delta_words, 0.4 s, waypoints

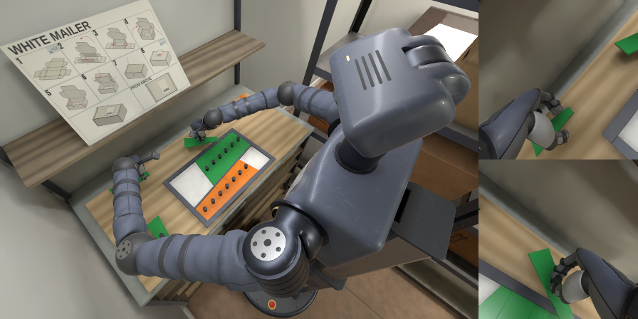R -178 803 668, 0 100 -1, -73 1 68, 7, tips 15 33 124, 24 55 125, 6 55 126, -10 43 56, -22 42 51. L -408 802 471, 1 100 0, 51 -1 -86, 36, tips 15 -21 124, 24 -72 125, 6 -72 125, -10 -40 66, -22 -39 60. Base. Camera 889, 1 83 56, 100 -1 0

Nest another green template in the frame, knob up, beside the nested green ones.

R left 8 near 126 cw 34 close 7t500511497i499495498m499495497r500500500l500500500 L left 72 down 20 near 12 ccw 21 tipleft 1 close 1t500499500i500500500m500499500r500500500l500500500
